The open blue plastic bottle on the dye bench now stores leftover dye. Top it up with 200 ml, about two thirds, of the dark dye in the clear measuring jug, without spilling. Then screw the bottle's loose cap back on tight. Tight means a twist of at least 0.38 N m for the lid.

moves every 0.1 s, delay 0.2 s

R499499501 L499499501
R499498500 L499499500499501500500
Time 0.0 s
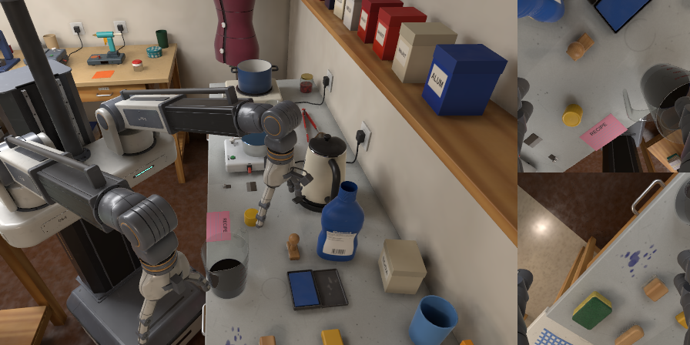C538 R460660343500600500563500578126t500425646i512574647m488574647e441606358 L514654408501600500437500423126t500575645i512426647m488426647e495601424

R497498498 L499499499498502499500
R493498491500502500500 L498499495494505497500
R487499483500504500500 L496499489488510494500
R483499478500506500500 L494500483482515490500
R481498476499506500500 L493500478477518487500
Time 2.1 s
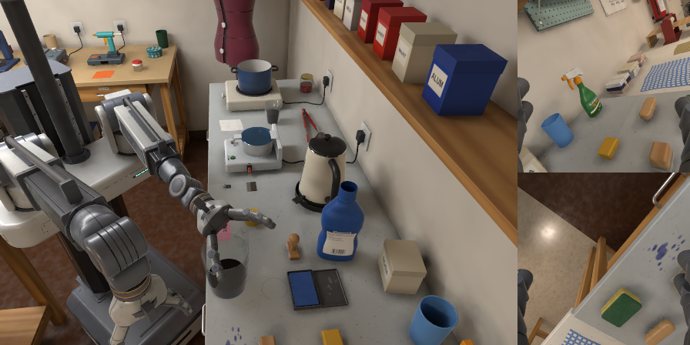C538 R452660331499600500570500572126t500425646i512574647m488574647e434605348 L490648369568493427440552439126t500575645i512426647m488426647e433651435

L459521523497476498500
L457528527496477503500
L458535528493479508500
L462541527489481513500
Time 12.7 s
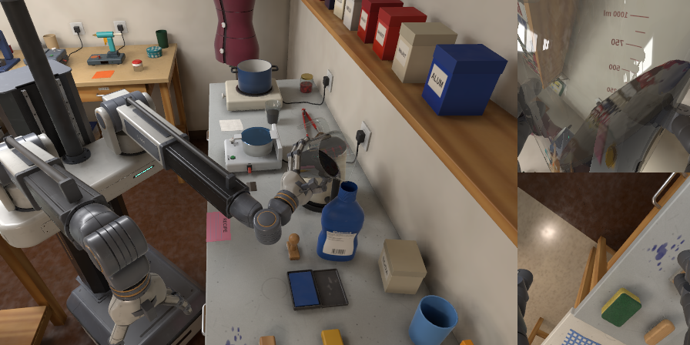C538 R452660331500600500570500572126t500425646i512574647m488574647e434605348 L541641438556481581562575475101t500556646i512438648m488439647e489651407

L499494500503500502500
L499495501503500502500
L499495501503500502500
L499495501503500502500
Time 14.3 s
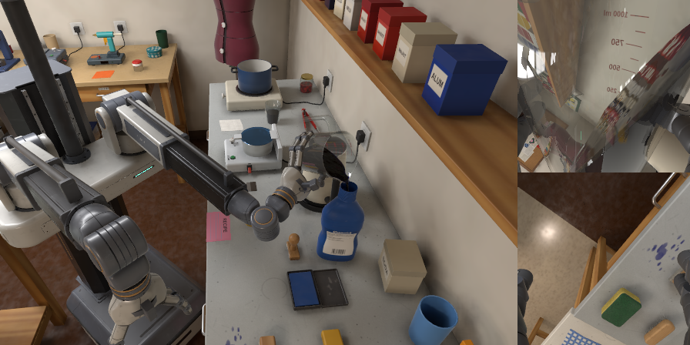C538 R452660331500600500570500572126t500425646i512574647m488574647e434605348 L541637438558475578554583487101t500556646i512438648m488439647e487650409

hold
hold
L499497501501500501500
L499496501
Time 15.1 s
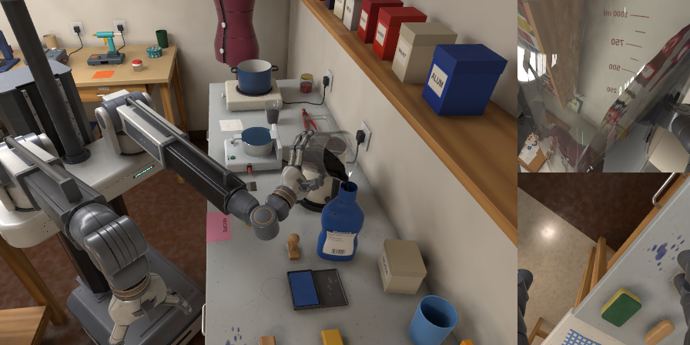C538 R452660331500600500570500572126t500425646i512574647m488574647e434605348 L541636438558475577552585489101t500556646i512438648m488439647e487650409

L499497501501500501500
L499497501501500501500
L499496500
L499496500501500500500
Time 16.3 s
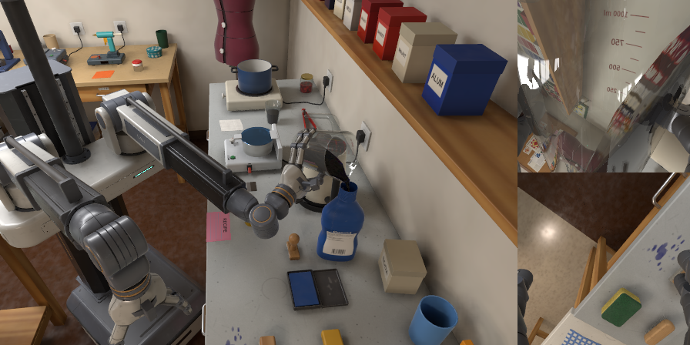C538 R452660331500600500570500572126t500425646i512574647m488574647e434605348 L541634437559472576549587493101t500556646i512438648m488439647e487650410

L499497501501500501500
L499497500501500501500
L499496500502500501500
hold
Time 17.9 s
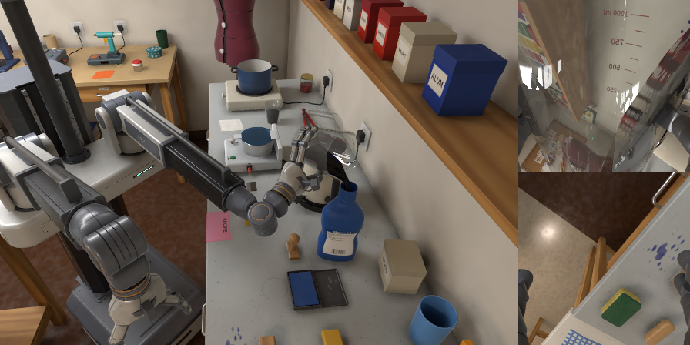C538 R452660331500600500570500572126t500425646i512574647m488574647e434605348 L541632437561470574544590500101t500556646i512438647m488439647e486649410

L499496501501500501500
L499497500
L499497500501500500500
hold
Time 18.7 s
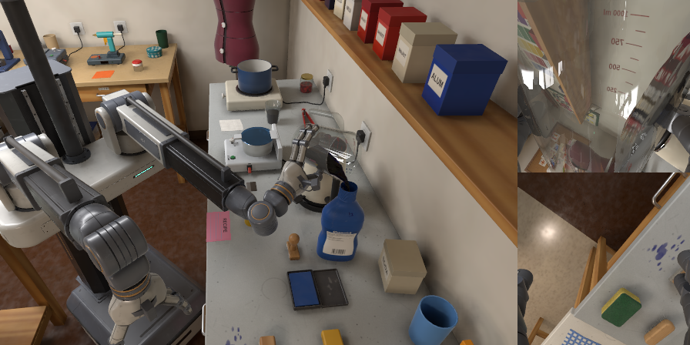C538 R452660331500600500570500572126t500425646i512574647m488574647e434605348 L541631437561470574544590501101t500556646i512438647m488439647e486649410

L498506502493500495500
L498507502492500494500
L499508502491500494500
L499509502490500493500
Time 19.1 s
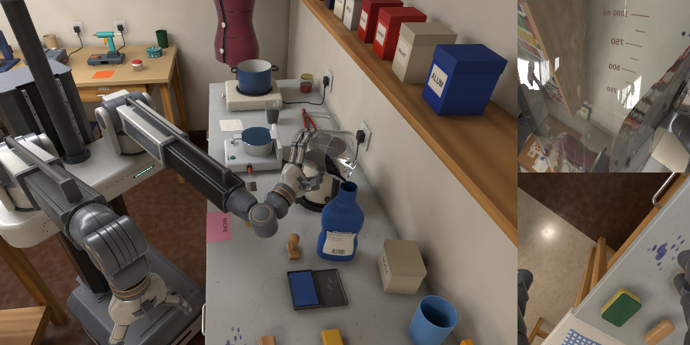C538 R452660331500600500570500572126t500425646i512574647m488574647e434605348 L541634437559472576549587493101t500556646i512438647m488439647e487650409

L499509501490500493500
L499508501490500493500
L499507501490500494500
L499506501491500494500
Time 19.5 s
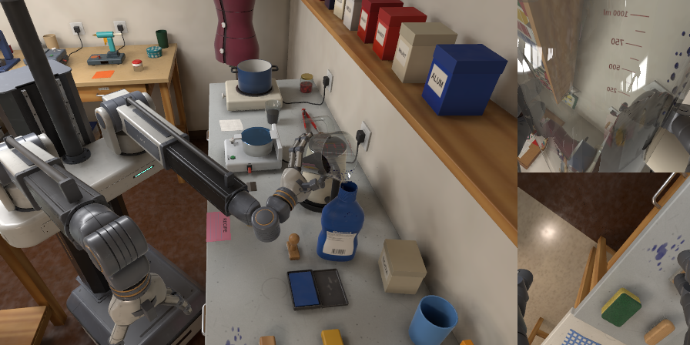C538 R452660331500600500570500572126t500425646i512574647m488574647e434605348 L541639438557478579558579481101t500556646i512438647m488439647e488651408

L499504500492500495500
L499502501493500495500
L499499501493500495500
L499499501493500495500
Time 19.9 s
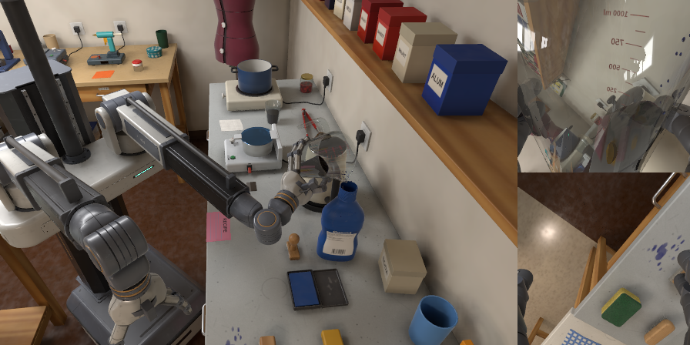C538 R452660331500600500570500572126t500425646i512574647m488574647e434605348 L540642438555483582564571472101t500556646i512438647m488439647e489651406

L499499500493500496500
L499498500496500497500
hold
hold
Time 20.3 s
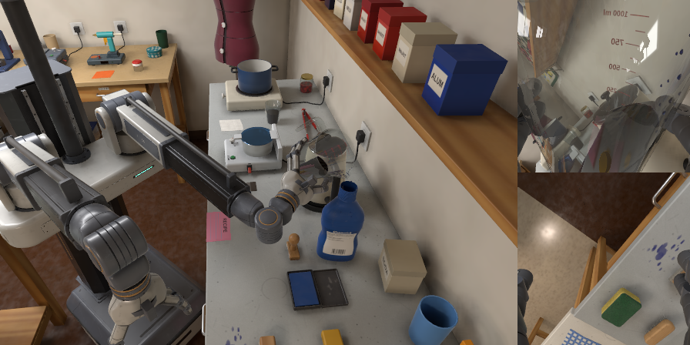C538 R452660331500600500570500572126t500425646i512574647m488574647e434605348 L540642437554487583568566466101t500556646i512438647m488439647e489649405

hold
L498499501499501500500
L496500499498501499500
L490502495495503497500
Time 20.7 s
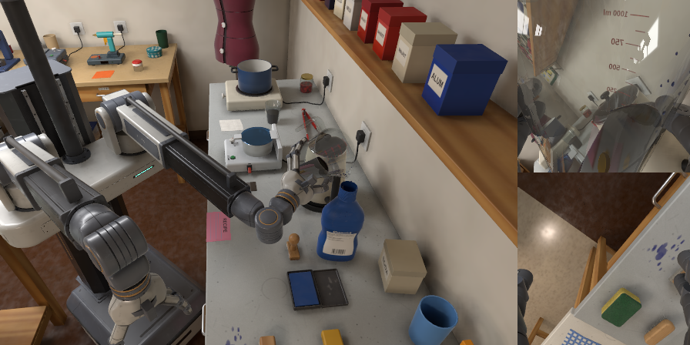C538 R452660331500600500570500572126t500425646i512574647m488574647e434605348 L540642438554487583568565466101t500556646i512438647m488439647e489649406

L482505490493506495500
L473511483490511494500
L466517477489514494500
L462523473490516495500
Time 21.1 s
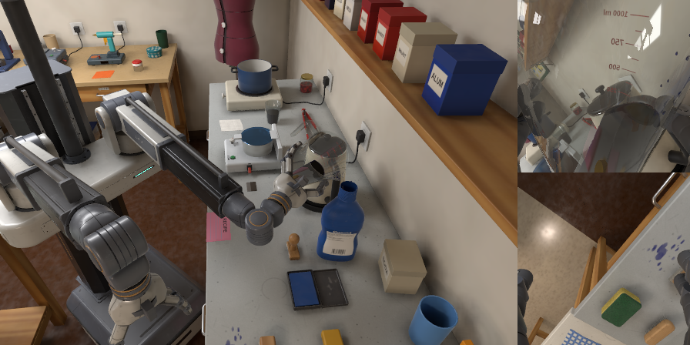C538 R452660331499600500570500572126t500425646i512574647m488574647e434605348 L534645433561491579568557454101t500556646i512438647m488439647e480649404

L461526471491517497500
L462528470491519498500
L462528470490520498500
L462528470489520498500
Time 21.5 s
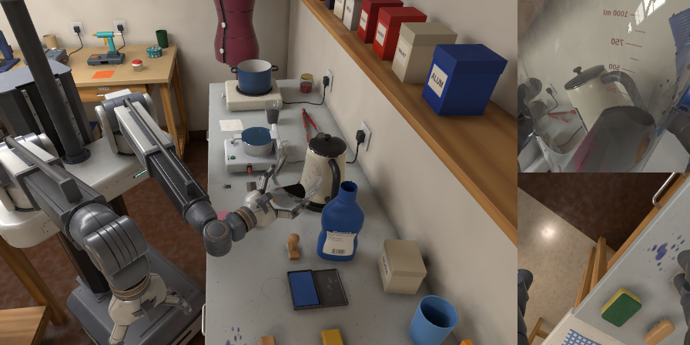C538 R452660331499600500570500572126t500425646i512574647m488574647e434605348 L517658419580498559554545429101t500556646i512438647m488439647e458655404

L462528470488520499500
L463527471486521500500
L462527472485521501500
L462527472485522502500
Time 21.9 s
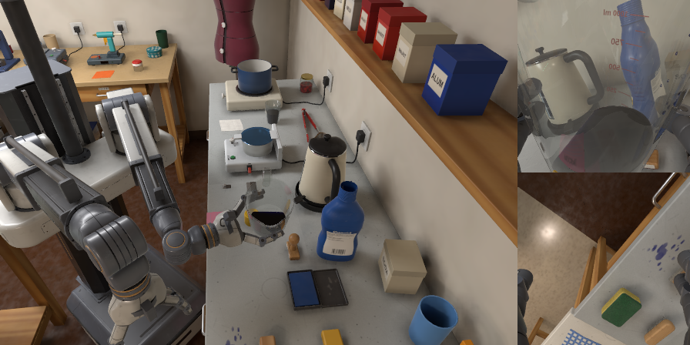C538 R451660331499600500570500572126t500425646i512574647m488574647e434605348 L504669407593504537534531411101t500556646i512438647m488439647e437662407

L462527472486522503500
L463526474486521504500
L465526476487519505500
L471526482490516505500
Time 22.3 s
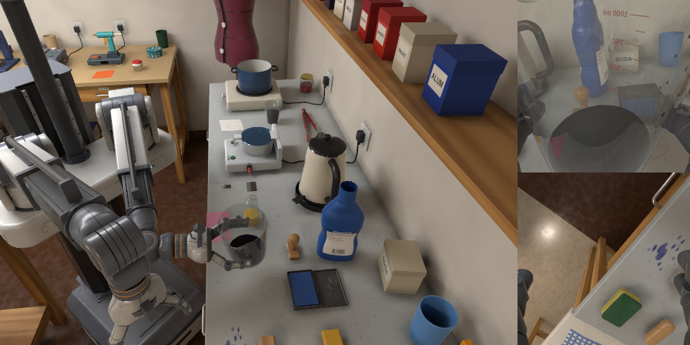C538 R451660331500600500570500572126t500425646i512574647m488574647e434605348 L487682393599512502501510400101t500556646i512438647m488439647e421667415

L479525487493512505500
L488522493496507503500
L494518497498503502500
L498512500
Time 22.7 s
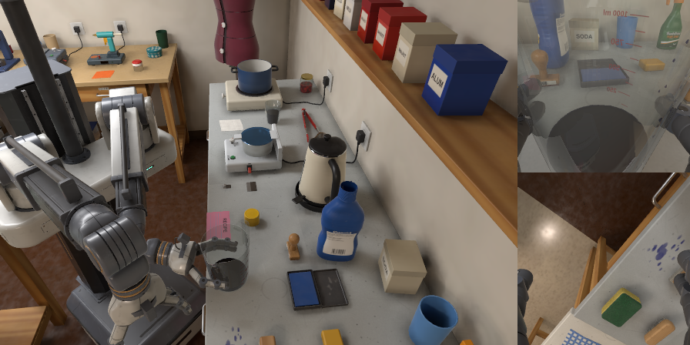C538 R451660331500600500570500572126t500425646i512574647m488574647e434605348 L479693387598517486486500401101t500556646i512438647m488439647e414673419

L499507502
L500502502
hold
hold
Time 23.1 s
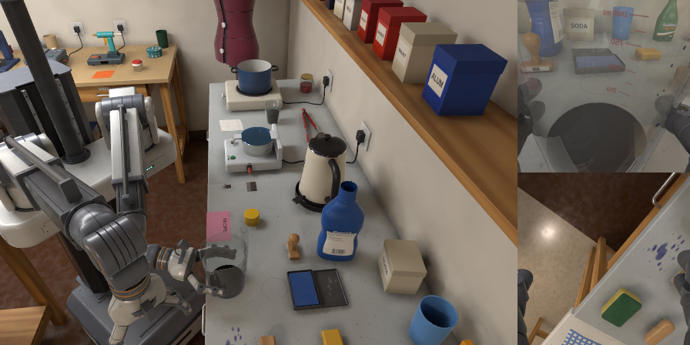C538 R451660331500600500570500572126t500425646i512574647m488574647e434605348 L479696387597518485485500401101t500556646i512438647m488439647e413676420

hold
Lm500531501
hold
L500499501
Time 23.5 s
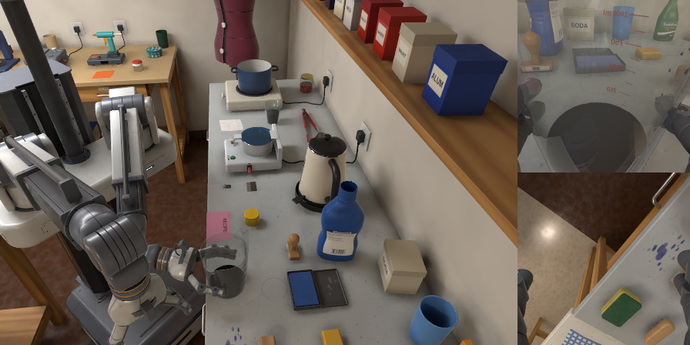C538 R451660331500600500570500572126t500425646i512574647m488574647e434605348 L479696387597518486485500401101t500556646i512438647m488439647e414676419

hold
hold
hold
hold
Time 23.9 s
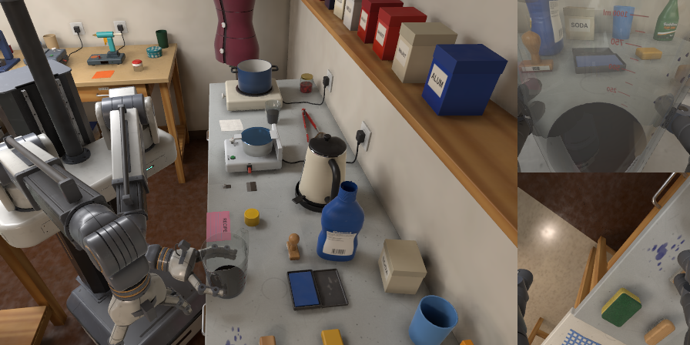C538 R451660331500600500570500572126t500425646i512574647m488574647e434605348 L479696387597518486485500401101t500556646i512438647m488439647e414677419

Lt500480501i500516502m500517502
Lt500498500i500502500m500502500
Lt500501500i500499500m500499500
Lt500502500i500498500m500498500
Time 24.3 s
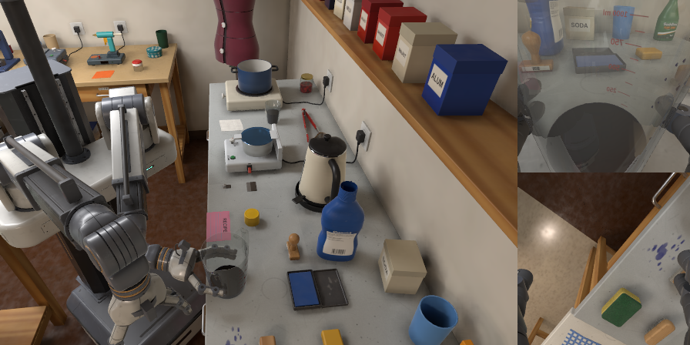C538 R451660331500600500570500572126t500425646i512574647m488574647e434605348 L479696387597518486485500401103t500557646i512436647m488437647e414677419

Lt500503501i500497501m500497501
Li500497501m500497501
Lt500502501m500499501
Lt500505500i500501500m500501500
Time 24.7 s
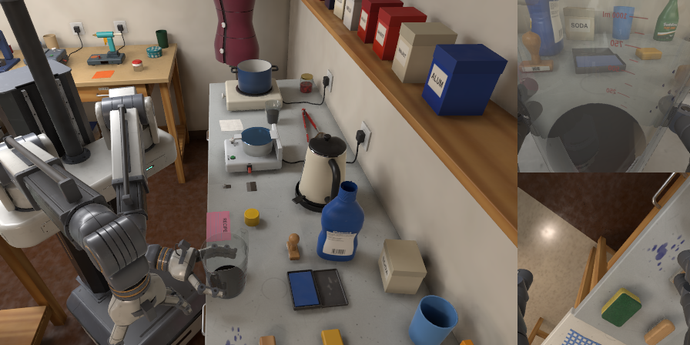C538 R451660331500600500570500572126t500425646i512574647m488574647e434605348 L479696387597518486485500401111t500561646i512432647m488433647e414676419

Lt500510500i500498500m500497500
Lt500509499m500496499
Lt500506499i500497499
hold
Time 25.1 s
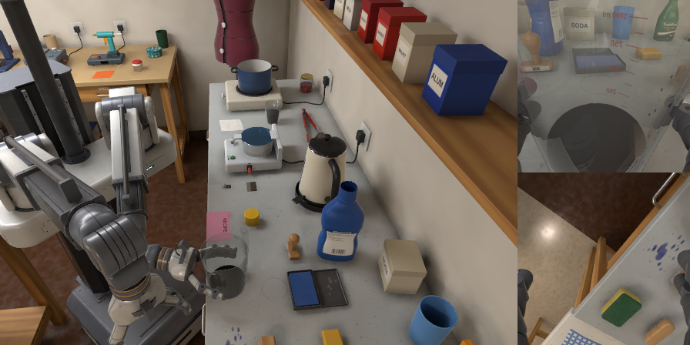C538 R451660331500600500570500572126t500425646i512574647m488574647e434605348 L479696387597518486485500401123t500570646i512430647m488430647e414676419

L496498501m500499500
L491497502
L482495503
L471492505
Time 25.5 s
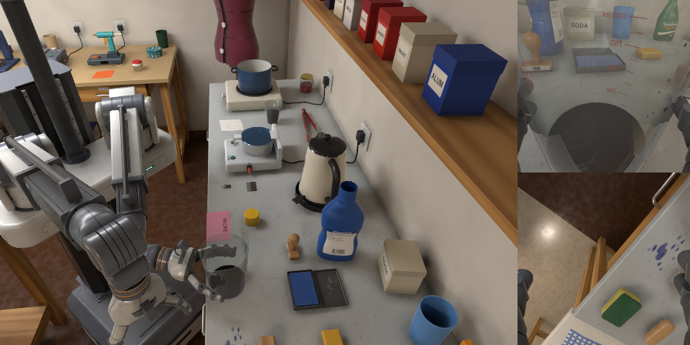C538 R451660331500600500570500572126t500425646i512574647m488574647e434605348 L477696388597518486485500401126t500572646i512429646m488429647e412676420

L463489506500500499500
L459486506
L462480503502501497500
L468470499504502494500
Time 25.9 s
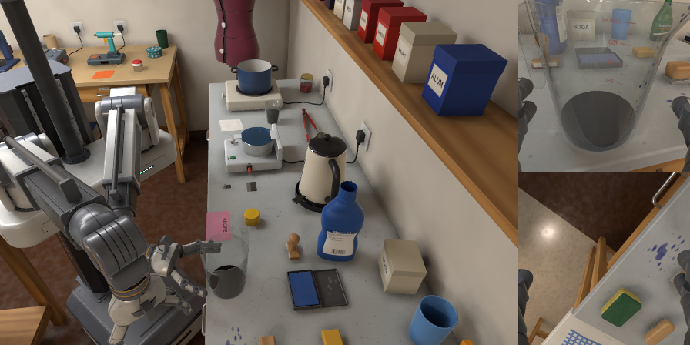C538 R451660331500600500570500572126t500425646i512574647m488574647e434605348 L464692389597517485485500401126t500572646i512429646m488429647e401673422

L478458494504504490500t500492500i500508500m500507500
L490447490502505488500t500488500i500512500m500512500
L504442487497507486500t500489500i500512500m500511500
L518443486491509487500t500492500i500512500m500511500
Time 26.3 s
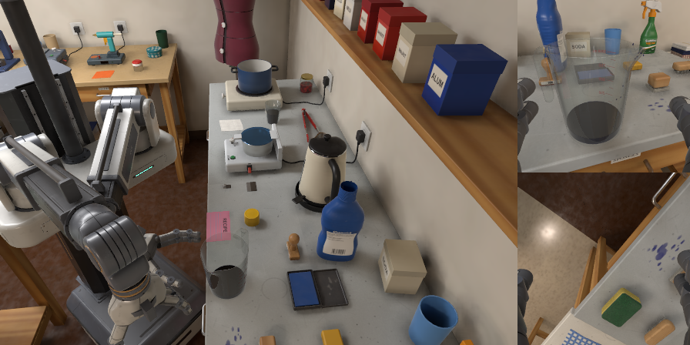C538 R451660331500600500570500572126t500425646i512574647m488574647e434605348 L454676387598506481481507402112t500565646i512436647m488436647e394666423

L531448484485512489500t500495500i500512500m500511500
L542455483480516492500t500495500i500512500m500511500
L549464482479520496500t500494500i500510500m500511500
L551472482480524502500t500493500i500505500m500504500
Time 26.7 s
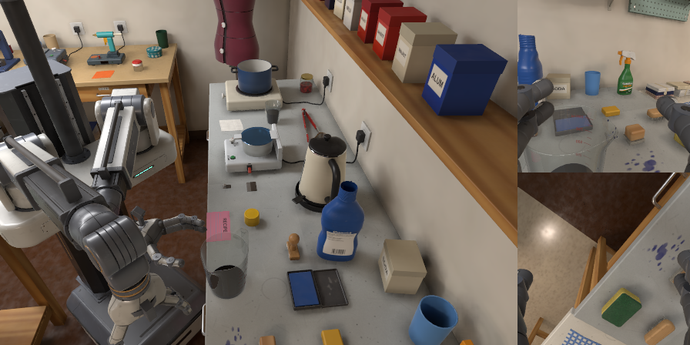C538 R451660331500600500570500572126t500425646i512574647m488574647e434605348 L468653379592485464462489408087t500556646i512452647m488451647e404658425

R501498502500501499500 L549481483484528507500t500492500i500503500m500504500
R503497503499502498500 L542488486488530511500t500492500m500503500
R510495507498505496500 L537499493495527515500t500496500i500507500m500507500
R523491514497511492500 L535511503502522521500t500501500i500501500m500502500
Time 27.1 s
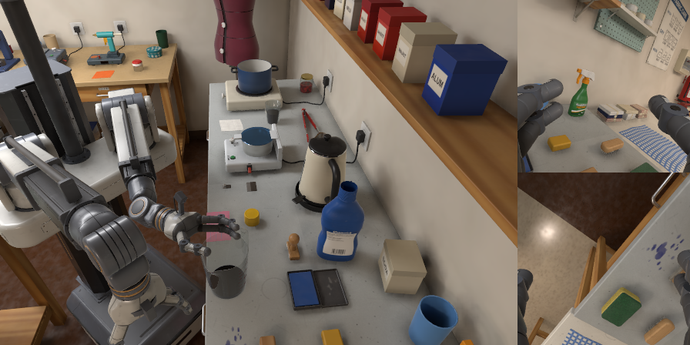C538 R452660332501600499571499570126t500425646i512574647m488574647e434605348 L487645371575483435434467433073t500547646i512456647m488456647e427653432

R536488523496517487500t500507500i500493500m500493500 L533521513507517526500t500498500
R546486530497522483500t500512500i500488500m500488500 L528523521510514528500t500489499i500506499m500507499
R551486535499525480500t500511500i500489500m500489500 L522523529512510528500t500498500i500499500m500499500
R553488537503527478500t500509499i500490499m500490499 L520526540516504529500t500500499i500498500m500498500
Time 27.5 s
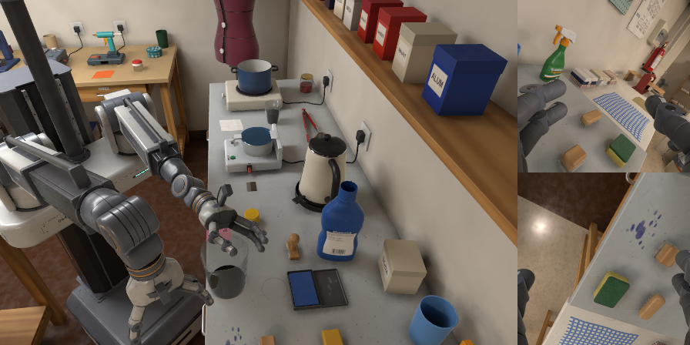C538 R466656339516598493583490554118t500432646i512567647m488567647e437603359 L498653374560509420433451444068t500544646i512459646m488459647e445646443

R553491540507528477500t500507500i500491500m500491500 L519528550519498530500t500504500
R552494541510529478500t500506500i500496500m500496500 L517527559522492529500
R550497543514529478500t500501501i500498500m500498500 L512525564523489528500
R548501546517528478500t500509502i500489501m500489501 L506522565522488526500
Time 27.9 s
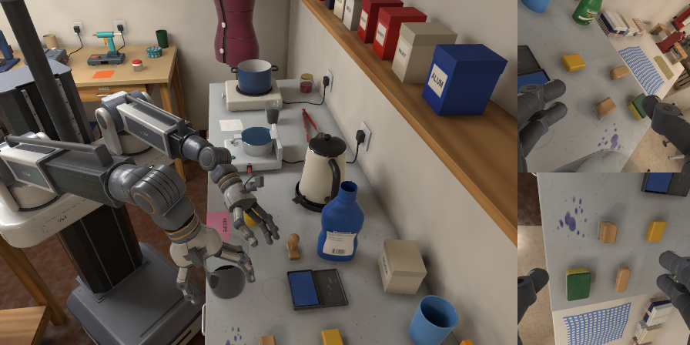C538 R489652355541590489590461517097t500442646i512556647m488556647e443604374 L506665394548551428456443430069t500544646i512458646m488458647e456636454

R546505547521527478500t500501500i500498500m500498500 L499521562522488525500
R544509549524527479500t500501499i500499500m500499500 L493521560523489523500
R541512550528526480500t500498498i500504499m500504499 L488522558525491522500
R539515551530525482500t500500499 L483524555526494522500
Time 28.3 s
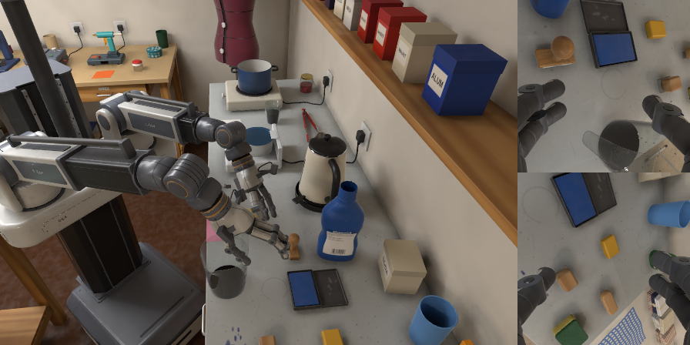C538 R511655377565576493569438462090t500445646i512552647m488552647e448612389 L506676424532586461491461408070t500544646i512457646m488457647e464628461

R536519550532524483500 L480524549525498521500
R534522549534523483500 L480522540523501519500
R531524547535522483500 L483516529518502514500
R529526544535521484500 L489509516511502509500
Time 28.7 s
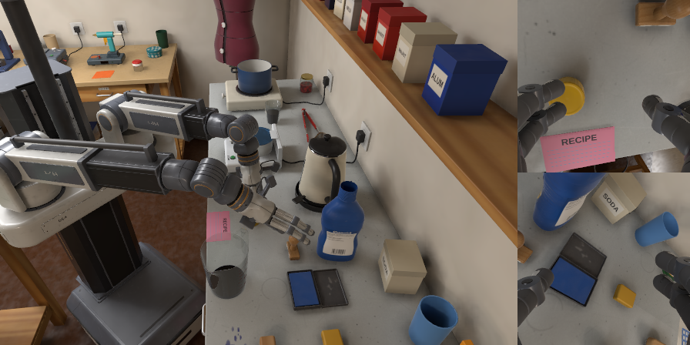C538 R525662395578562499539450423092t500445646i512554646m488554646e453626403 L499685443509599489501489401070t500544646i512457646m488457647e471629462

R525526539534519486500 L494504506505502504500
R519524531530516488500 L497501501502501502500
R513519521522512490500
R506511511513508494500
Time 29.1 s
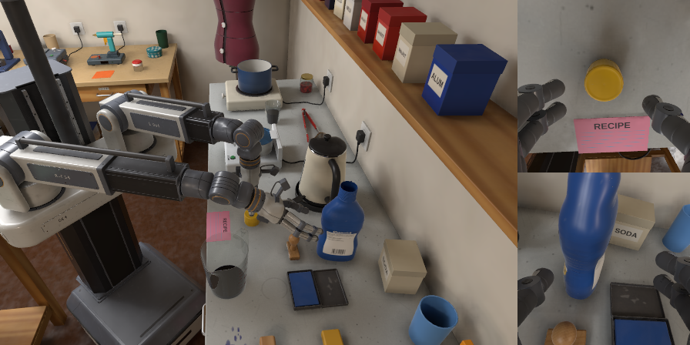C538 R536672411589545501508488401092t500445646i512554646m488554646e457643416 L496688447501600500500500400070t500544646i512457646m488457647e473630460

R502504505
R500499501502501499500
hold
hold
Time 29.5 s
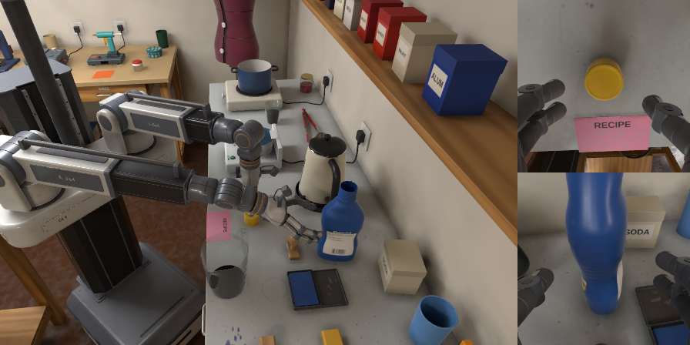C538 R538675414592540500500500400092t500445645i512554646m488554646e457649419 L496688447500600500500500400070t500544646i512457646m488457647e473630460

hold
hold
hold
R498499500 L499499499
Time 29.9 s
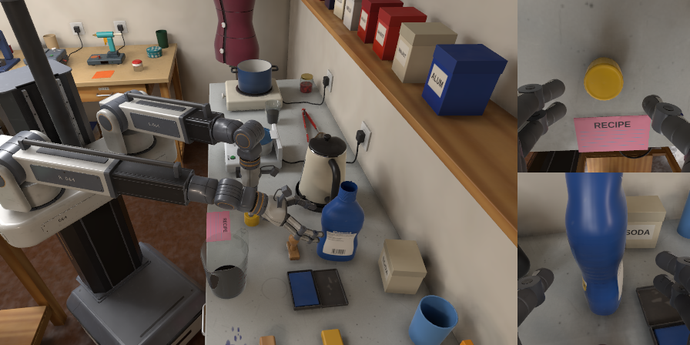C538 R538675414592540500500500400092t500445646i512554646m488554646e457649419 L496688447500600500500500400070t500544646i512457646m488457647e473630460

hold
hold
R499498500
hold
